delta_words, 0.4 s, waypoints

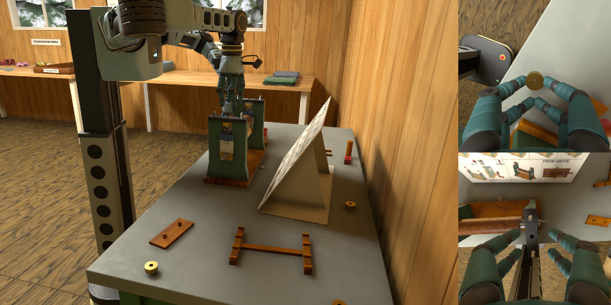R 8 200 971, 0 100 0, -32 0 -95, 42, tips 19 -29 131, 19 29 131, -19 29 131, -19 -29 131. L 14 432 1438, 0 100 0, 95 0 32, 20, tips 18 18 130, 19 -18 131, -19 -6 127, -19 6 127. Base. Camera 481, 0 36 93, 100 -1 0

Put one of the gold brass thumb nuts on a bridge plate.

R right 11 up 19 near 9 cw 2 open 1t500499500i500500500m500500500r500500500 L right 53 up 104 near 14 ccw 38 close 14t500487496i500520492m500506497r500494497 B500500500
